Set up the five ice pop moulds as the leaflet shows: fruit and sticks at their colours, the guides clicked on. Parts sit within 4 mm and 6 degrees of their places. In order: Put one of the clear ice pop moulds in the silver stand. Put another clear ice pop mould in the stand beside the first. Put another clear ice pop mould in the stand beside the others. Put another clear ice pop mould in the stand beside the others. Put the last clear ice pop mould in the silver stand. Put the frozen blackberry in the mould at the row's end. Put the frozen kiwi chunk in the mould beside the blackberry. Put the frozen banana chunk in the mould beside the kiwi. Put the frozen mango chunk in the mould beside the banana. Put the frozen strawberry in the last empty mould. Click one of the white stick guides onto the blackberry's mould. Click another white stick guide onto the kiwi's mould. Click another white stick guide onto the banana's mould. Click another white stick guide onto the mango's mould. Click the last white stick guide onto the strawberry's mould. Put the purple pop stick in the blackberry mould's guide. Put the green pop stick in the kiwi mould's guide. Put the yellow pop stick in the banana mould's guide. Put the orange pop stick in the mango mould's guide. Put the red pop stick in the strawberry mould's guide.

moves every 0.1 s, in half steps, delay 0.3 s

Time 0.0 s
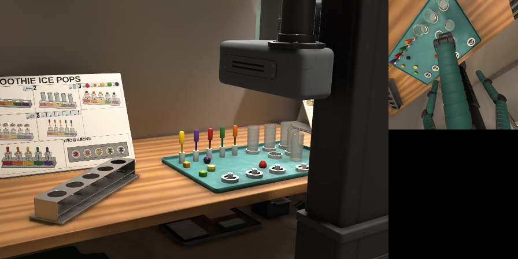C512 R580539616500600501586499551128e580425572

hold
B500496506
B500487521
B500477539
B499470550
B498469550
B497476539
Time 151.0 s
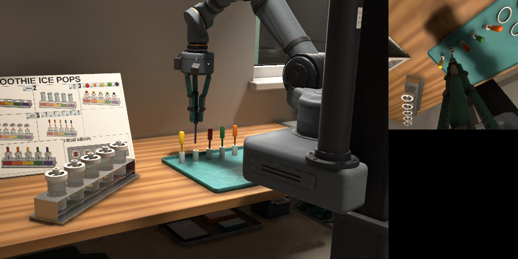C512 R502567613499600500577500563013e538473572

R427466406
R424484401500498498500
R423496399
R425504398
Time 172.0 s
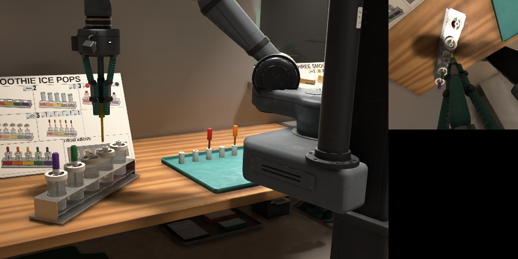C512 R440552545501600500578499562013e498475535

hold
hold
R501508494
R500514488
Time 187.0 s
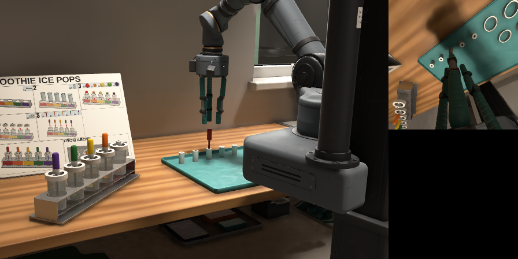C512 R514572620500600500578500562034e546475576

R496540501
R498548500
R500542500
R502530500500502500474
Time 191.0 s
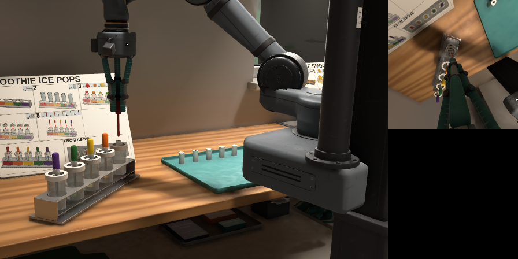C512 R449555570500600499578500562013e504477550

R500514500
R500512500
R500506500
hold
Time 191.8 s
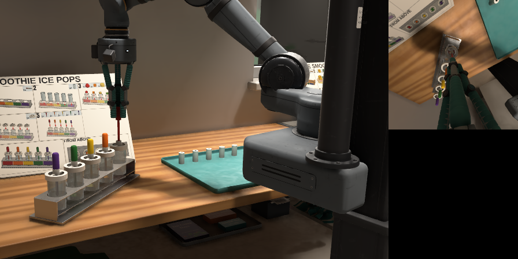C512 R449559570500600499578501562013e504478550

R500554500
R502546500
R502532500500500500515e501516506
R500516498
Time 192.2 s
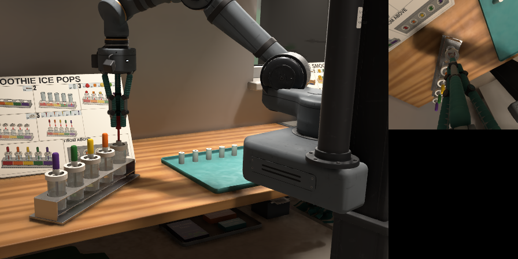C512 R449566570500600499578500562013e503480551

hold
hold
hold
hold
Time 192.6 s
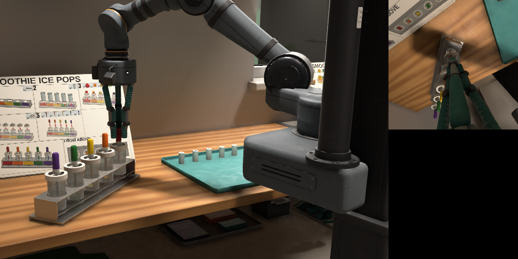C512 R449573570500600499578500562020e502483552

R500496502
R500482500
R500462500500500500540
R500432500500500500540
R504410497500500500540
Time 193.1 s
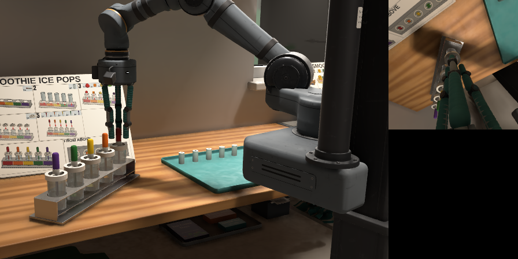C512 R449572570500600499578500562028e502483552

R520408487502500500537
R537420476
R541448475
R533474481
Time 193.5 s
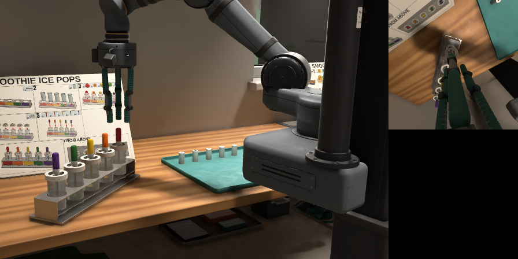C512 R449558570499600499578501562041e504478550

R519492491
hold
hold
hold
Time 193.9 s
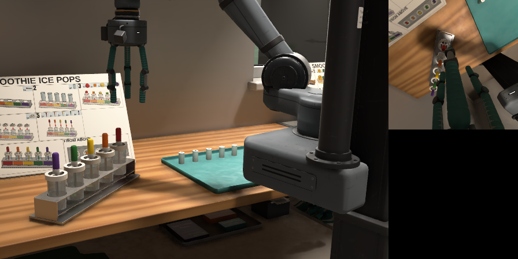C512 R457546565499600500578500562070e513470546

hold
hold
hold
hold
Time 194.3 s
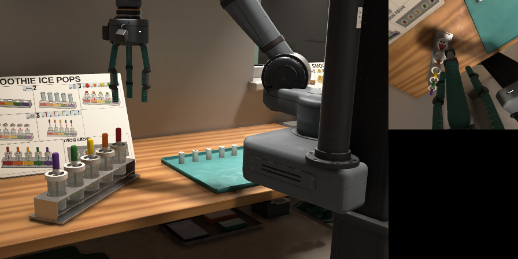C512 R458546565500600500578500562070e513470546

hold
hold
hold
hold
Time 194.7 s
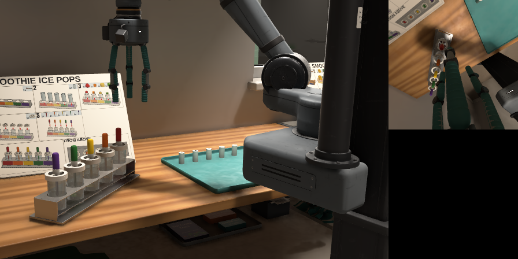C512 R458546565500600500578500562070e513470546

hold
hold
hold
hold
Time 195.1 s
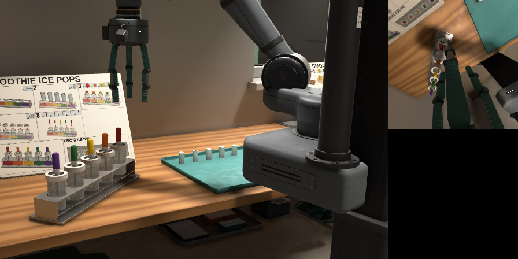C512 R458546565500600500578500562070e513470546

done
